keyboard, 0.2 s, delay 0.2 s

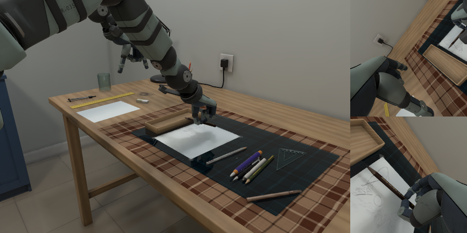R 88 333 772, 7 100 2, 80 -7 59, 0, tips 15 30 90, 16 45 92, 5 38 54, -8 36 48. L -135 171 860, 0 100 0, -77 0 -64, 61, tips 13 11 103, 13 -89 104, 5 -36 63, -9 -34 56. Camera 376, 0 37 93, 100 1 0

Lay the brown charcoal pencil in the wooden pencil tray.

R> a8 r4 w9 q8 l1
